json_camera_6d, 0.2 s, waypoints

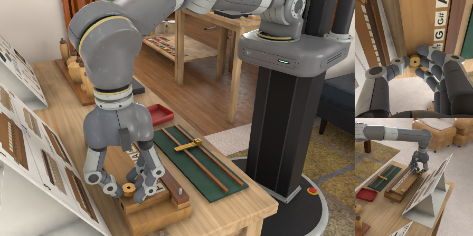R -95 125 606, 3 87 50, 94 -20 29, 21, tips 0 -21 176, 30 15 176, 0 24 179, -30 15 176. Camera 476, 1 -88 -48
{"arm": {"position": [-0.095, 0.125, 0.606], "rotation": [-0.350, -0.455, 0.819, 0.936, -0.201, 0.289], "gripper": 0.021, "thumb": [0.000, -0.021, 0.176], "index": [0.030, 0.015, 0.176], "middle": [0.000, 0.024, 0.179], "ring": [-0.030, 0.015, 0.176]}}

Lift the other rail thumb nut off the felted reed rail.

{"arm": {"position": [-0.097, 0.127, 0.607], "rotation": [-0.348, -0.455, 0.820, 0.937, -0.197, 0.288], "gripper": 0.006, "thumb": [0.000, -0.017, 0.175], "index": [0.030, 0.015, 0.177], "middle": [0.000, 0.014, 0.176], "ring": [-0.030, 0.016, 0.177]}}
